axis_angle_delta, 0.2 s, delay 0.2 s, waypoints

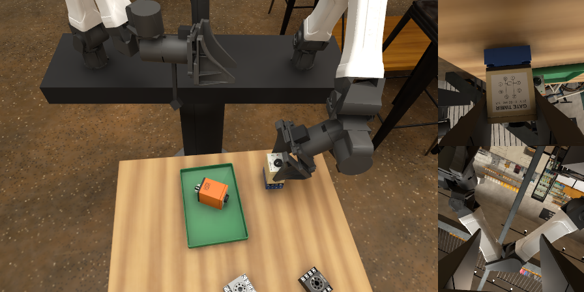R 254 70 192, 12 99 3, -95 13 -27, 75. L 422 173 54, 3 -78 -62, 100 5 -1, 49. Camera 787 14 658, -58 4 -81, 3 100 3

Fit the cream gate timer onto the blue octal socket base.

right position: 0.0 0.0 0.0; rotation: -0.19 -0.66 0.73 0.2
left position: 0.0 -0.1 -0.3; rotation: -0.85 -0.51 -0.11 0.7; gripper: 3.9
